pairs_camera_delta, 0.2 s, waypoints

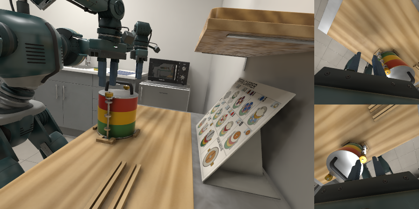R -153 -69 538, -11 96 25, -46 17 -87, 34. L -89 -135 826, -11 96 25, 27 27 -92, 34. Base. Camera 1127, 11 -96 -26

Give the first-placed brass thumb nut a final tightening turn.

R: position x=+1 y=+0 z=+16 rotation rx=+0.7 ry=-2.3 rz=-0.9 | L: position x=+14 y=-1 z=+53 rotation rx=+0.4 ry=+0.0 rz=-0.1 | base forward=+0 left=+0 turn_left=+0.0
